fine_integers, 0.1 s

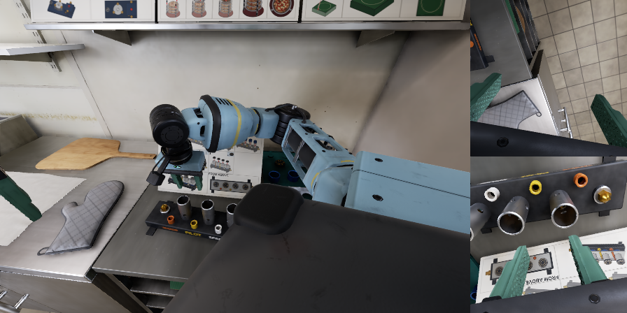R 434 -286 175, 7 -14 -99, 88 47 0, 49. L 432 32 340, 0 0 -100, 0 100 0, 110. Base. Head -55 36. Camera 120 -71 537, 46 -66 -59, -82 -57 0
43387,-28649,17493,15475,25738,-1261,4918,43187,3207,33998,-15,31404,-26,11000,0,0,0,-9597,6288

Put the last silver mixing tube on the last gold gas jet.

39799,-33164,18899,13286,27228,-871,4917,43118,3115,34035,-11,31394,-9,11000,-8,6,0,-9580,6285
